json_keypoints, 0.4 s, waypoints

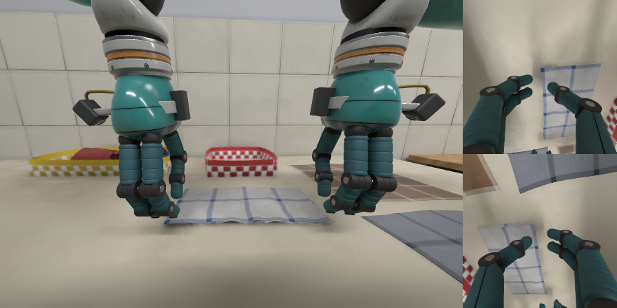R 372 -152 834, 6 4 -100, -99 12 -5, 23, tips 0 -21 145, 12 19 146, -12 19 146. L 383 69 830, 10 -7 -99, 99 -12 10, 23, tips 0 21 145, 12 -19 147, -12 -19 147. Base. Head -3 12. Camera 185 -5 931, 98 -5 -21, -5 -100 0
{"right": {"points": [365.0, -157.1, 954.1, 392.9, -154.4, 835.5, 350.6, -149.1, 833.4], "thumb": [0.0, -20.5, 145.4], "index": [11.5, 19.2, 146.5], "middle": [-11.5, 19.3, 146.3]}, "left": {"points": [371.2, 77.1, 949.2, 403.8, 66.4, 832.3, 361.7, 71.5, 827.8], "thumb": [0.0, 20.6, 145.4], "index": [11.5, -19.2, 146.8], "middle": [-11.5, -19.1, 146.9]}, "base": [0.0, 0.0, 0.000], "head": [-0.051, 0.210]}

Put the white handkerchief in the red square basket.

{"right": {"points": [367.1, -173.0, 986.1, 396.2, -167.9, 867.0, 347.4, -154.9, 866.4], "thumb": [0.0, -24.5, 145.4], "index": [11.5, 23.2, 146.5], "middle": [-11.5, 23.3, 146.3]}, "left": {"points": [371.5, 93.8, 980.6, 405.9, 73.8, 864.6, 357.3, 86.7, 859.0], "thumb": [0.0, 24.6, 145.4], "index": [11.5, -23.2, 146.8], "middle": [-11.5, -23.1, 146.9]}, "base": [0.1, 0.1, 0.000]}
